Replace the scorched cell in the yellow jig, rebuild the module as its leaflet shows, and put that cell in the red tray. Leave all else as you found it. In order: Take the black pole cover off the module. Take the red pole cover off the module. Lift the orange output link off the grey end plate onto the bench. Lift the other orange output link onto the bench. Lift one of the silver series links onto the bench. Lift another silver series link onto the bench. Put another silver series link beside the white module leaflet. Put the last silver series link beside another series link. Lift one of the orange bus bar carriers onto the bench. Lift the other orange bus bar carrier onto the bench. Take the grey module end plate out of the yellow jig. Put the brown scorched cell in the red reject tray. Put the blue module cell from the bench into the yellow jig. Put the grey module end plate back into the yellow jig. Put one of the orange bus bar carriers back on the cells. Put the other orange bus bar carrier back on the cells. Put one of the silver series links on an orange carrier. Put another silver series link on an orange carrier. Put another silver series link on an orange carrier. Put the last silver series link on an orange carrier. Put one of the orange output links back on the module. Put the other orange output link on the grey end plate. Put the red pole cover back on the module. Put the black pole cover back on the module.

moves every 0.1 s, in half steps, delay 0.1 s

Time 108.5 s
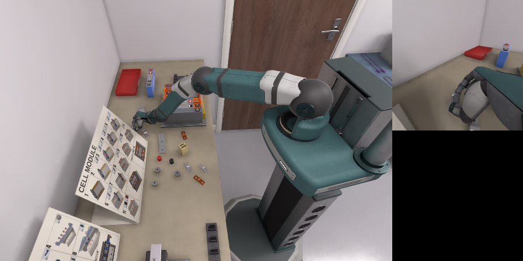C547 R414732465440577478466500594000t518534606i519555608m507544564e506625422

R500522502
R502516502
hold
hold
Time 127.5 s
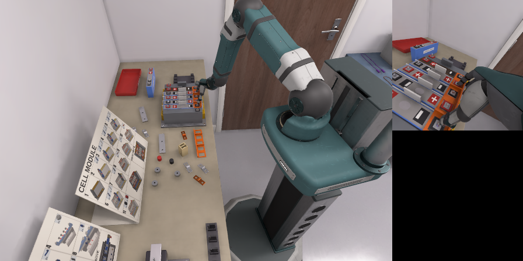C547 R500706504463593498494500600057t515498624i515596625m506543574e540576448

R502486500t501499500
R500490502
hold
R500498500
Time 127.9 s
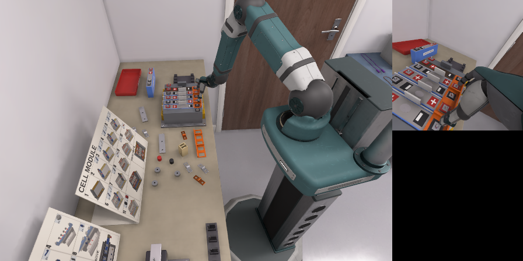C547 R500704504463593498494500600057t515498625i515596625m506543574e541574447

hold
hold
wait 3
R502510498
R502520498
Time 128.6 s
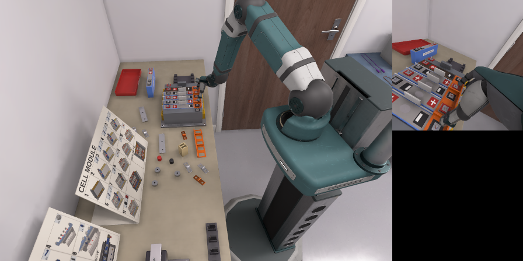C547 R500703504463593498494500600058t515497624i515596625m506543574e541574447

R500522498
R500518500
R500514500
R500510500
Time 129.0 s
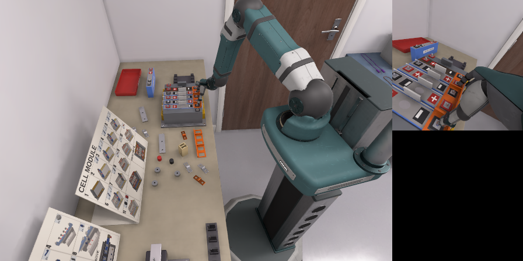C547 R500707503463593498494500600058t515497624i515596625m506543574e540578449

Rt500501500
R502510500
hold
hold
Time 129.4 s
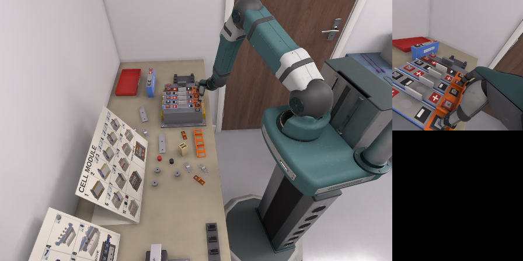C547 R499708503463593497494501600059t514496624i515596625m506543574e540578449

Ri501494500
hold
Ri500494498
Rt501505501i500497501
Rt501510501i500494501m500500498
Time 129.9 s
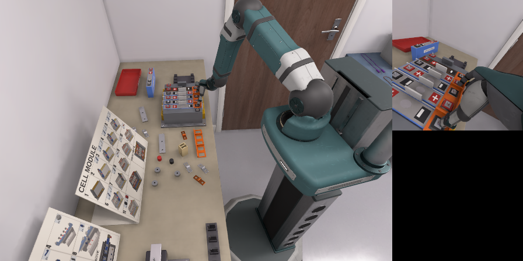C547 R499708503463593497494501600057t514496624i515592625m506543574e540578449

Rt502516502i501489502m500500497
Rt502517502i501486501m500500497
Rt502517501m500500497
Ri500486500m500500497
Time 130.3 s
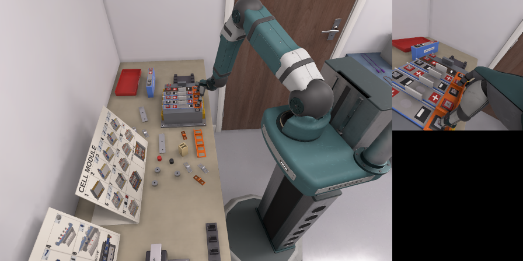C547 R500708503463593497494500600056t514496624i515591626m506544570e540578449

Rm500500497
Rm500500497
Rm500500497
Rm500500497
Rm500500497
Rm500501498
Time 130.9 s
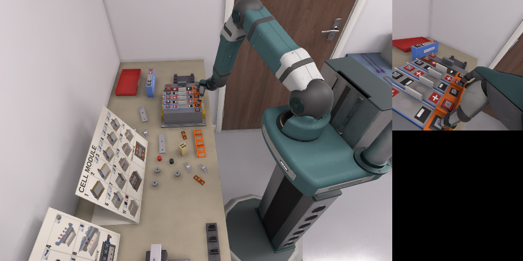C547 R499708503463593497494500600056t514496624i515591625m507544565e540578449

Rm500501498
Rm500501499
hold
hold
hold
hold
hold
hold
hold
hold
hold
hold
hold
hold
hold
hold
hold
Rt501517502
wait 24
R505500503
R505492503
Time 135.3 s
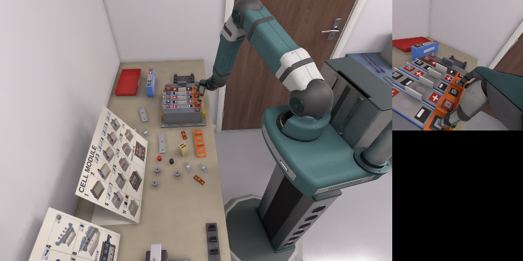C547 R499708503463593497494501600057t514497624i515591625m507545563e540578449

R505478503t502517501i501486501
R504466501
R504464499t500513500
R502468500
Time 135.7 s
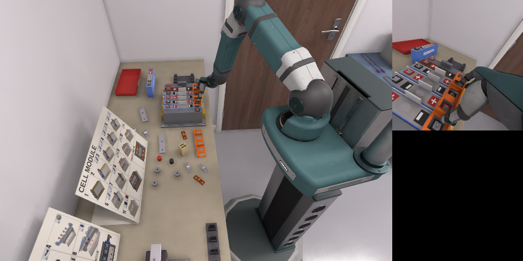C547 R500703503463593498494500600052t515501625i515590626m507545563e541575447

R500478502
R500486500
R500492498
R500496500
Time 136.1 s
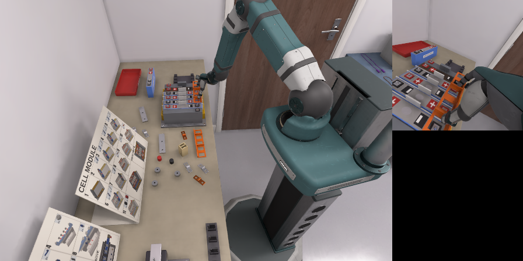C547 R500699503463593498494500600052t513501625i515590626m507545563e542571446

hold
hold
hold
R497490482500498500500
R496482462500496500500
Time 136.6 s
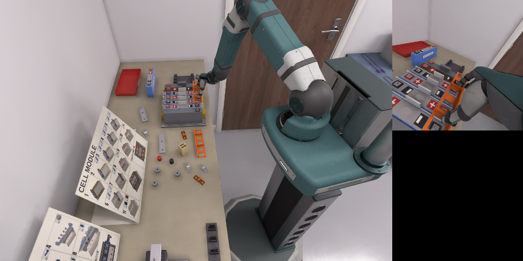C547 R500699503463593498494500600052t513501625i515590626m507545563e542570446

R494486434500492500500
R491496410500488500500
R489500399500486500500
R486500395500486500500
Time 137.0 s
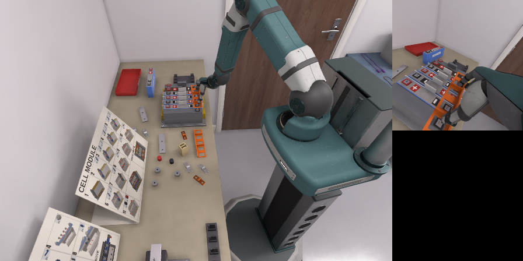C547 R499696485463593495486499599052t513501625i515590626m507545563e539564439

R488502395498484500500
R488500393498484500500
R486500393498482500500t499512501i501486500
R486502393500480500500
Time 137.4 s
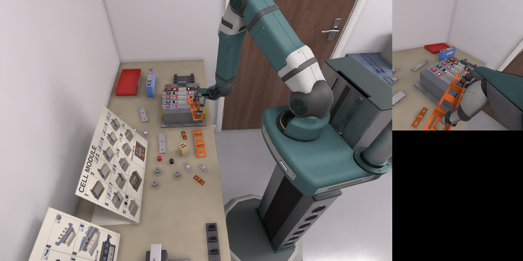C547 R497696466464593491476500597052t513501625i515590626m507545563e535562435

R486504393500478500500
R486508393498478500500
R486514393498478500500
R486518393498476500500
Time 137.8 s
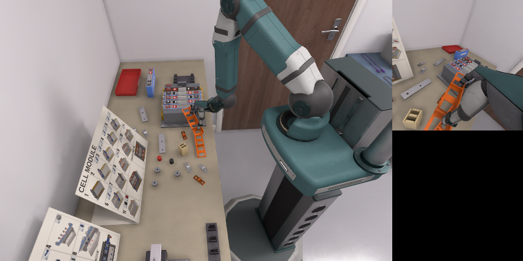C547 R496697443466593486461500592052t512500625i515589626m507545563e528561427

R486520395500474500500t502514501i501488500
R486520395500472500500
R486522395498472500500
R486522395498472500500
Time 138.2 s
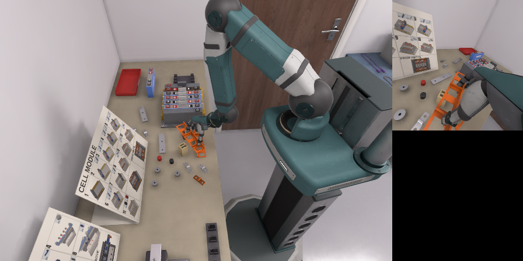C547 R494702421469593480444500583052t513500625i516589626m507545563e517566419

R488528395498470500500
R488532395498470500500
R487538399498470500500
R488544403500470502500
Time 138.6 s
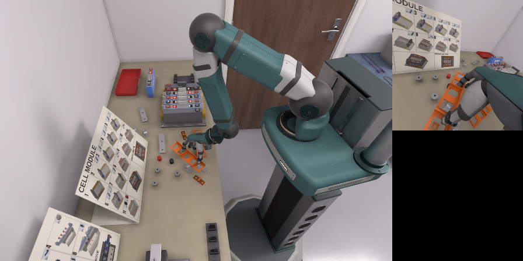C547 R492708400475593473428500569052t513500625i516589626m507545563e507574406

R488548405500470502500
R490550404498470500500
R490550406498470500500
R491550412500472500500
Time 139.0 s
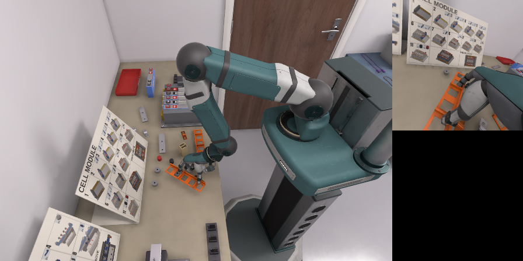C547 R490718380481593468414500552052t513500625i516589626m507545563e498586389

R494548434500480500500
R496544460498488500500
R497538482
R499530494
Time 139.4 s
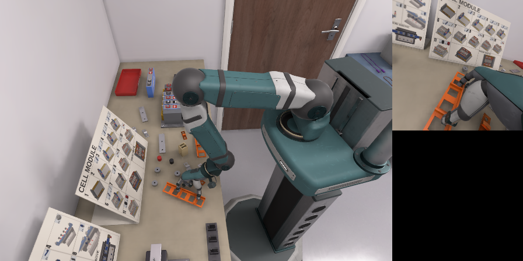C547 R489728368485593466408500540052t513500625i516589626m507545563e495596377

R500520498
R500514500
hold
hold
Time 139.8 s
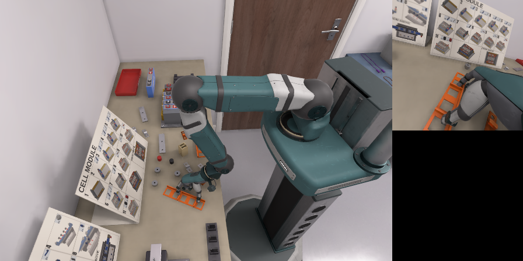C547 R489732368485593466408500540052t513501625i516589626m507545563e494602376

Rt501510500i500491500
Rt500503500i500497500
Rt500499500i500501500
Rt500497500i500503500
Rt500496500i500505500
Rt501494500i500508500m500499505
Rt501497500m500499506
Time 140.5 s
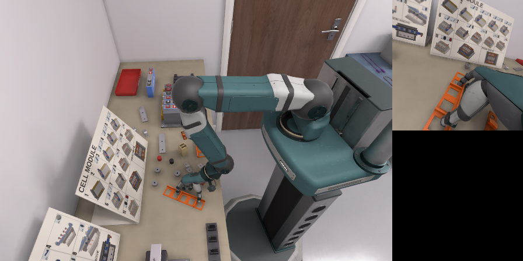C547 R489732368485593466408500540057t513497624i516593626m507545563e494602376

Rt501500500i499502500m500500506
Rt501501500m500500506
R500492500m500500505
R500484500
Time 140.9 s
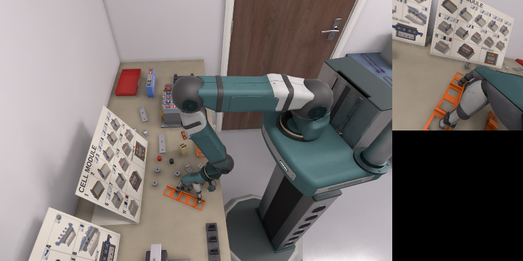C547 R489732368485593466408500540062t515495624i515599626m507544572e495601376

R500478500m500500502
R500476500
R500476500
R500478500
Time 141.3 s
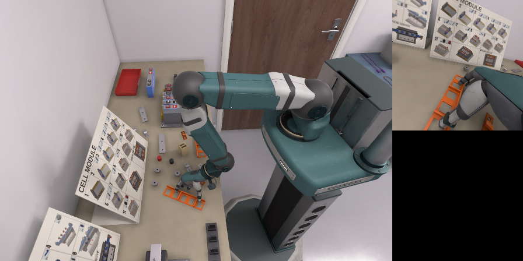C547 R489728368485593466408500540062t515495624i515599626m507544574e495598376

R500484500
R500490500
hold
R500498500
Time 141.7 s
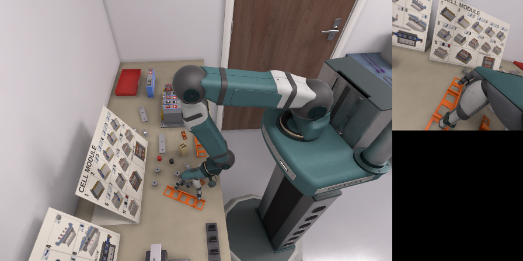C547 R489725368485593466408500540062t515495624i515599626m506544574e496594376

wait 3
Ri501501500m500500501
Rt500498500i502502500m499501512
Rt500496499i504504499m498511532
Rt500495499i505505499m498541546
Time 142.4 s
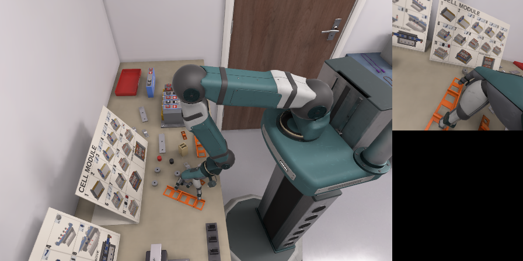C547 R489724368485593466408500540063t515494624i516600625m506543578e496593376

Rt501495499i504504499m499554536
Rm500543515
Rt500499500m500522501
Rm500512500
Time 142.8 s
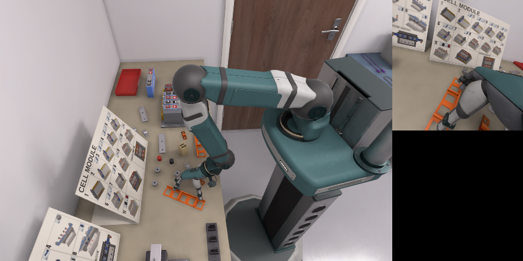C547 R489724368485593466408500540096t515488623i521605624m504594626e496593376

Rm500508500
R499496510500502500500t500511501i500488501m500488500
R498488529500508500500t500515501m500489500
R497480551500516500500t500514501i500488500m500489500
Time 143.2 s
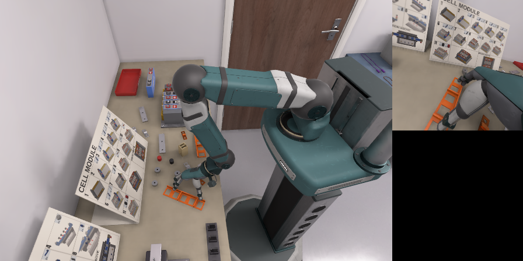C547 R489724369485593466409500541096t515491624i521601625m504602626e496593377

R498472569500522500500t500512500i500490500m500488500
R497468577500524500500t500512500i500489500m500488500
R496466580500526500500t500512500i500489500m500488500
R496468581500526500500t500511500i500489500m500488500
